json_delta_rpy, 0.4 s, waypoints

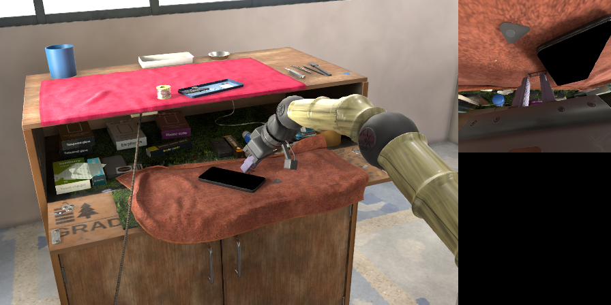R 853 149 21, 52 33 -78, -55 84 -1, 22. Camera -237 455 555, 89 -21 -40, -24 -97 -3

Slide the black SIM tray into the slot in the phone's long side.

{"arm": {"position": {"x": 0.2, "y": -0.4, "z": -4.2}, "rotation": {"roll": 0.0, "pitch": -0.1, "yaw": 0.0}}}
